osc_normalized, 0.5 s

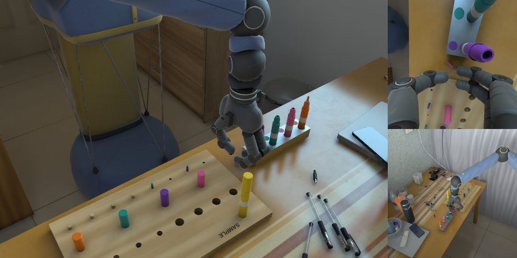R 858 -6 41, 0 0 -100, 98 19 0, 14, tips 0 -19 159, 15 17 160, -15 18 160. Base. Camera 1369 -461 686, -65 42 -64, 54 84 0

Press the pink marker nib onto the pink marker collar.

[0.000, -0.003, -0.036, -0.002, 0.000, 0.031, 0.81, 0.000, 0.000, 0.000, 0.000, 0.000, 0.000, 0.000, 0.000, 0.000, 0.000, 0.000, 0.000]
